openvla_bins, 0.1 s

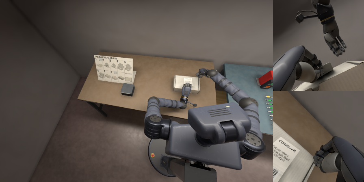R 610 -139 1188, 10 46 88, 4 -89 46, 0, tips 15 43 123, 21 53 126, 4 50 125, -13 51 121, -28 53 109. L 514 -56 1183, 42 -56 72, 1 79 61, 0, tips 15 -40 124, 21 -51 125, 3 -50 125, -12 -52 121, -27 -48 109. Base. Camera 2022, -10 -45 -89

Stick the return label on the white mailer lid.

128 128 128 128 128 128 0 128 128 128 128 128 128 128 128 128 128 128 128 128 128 128 129 128 128 128 128 128 0 128 128 128 128 128 128 128 128 128 128 128 128 128 128 128 128 128 128
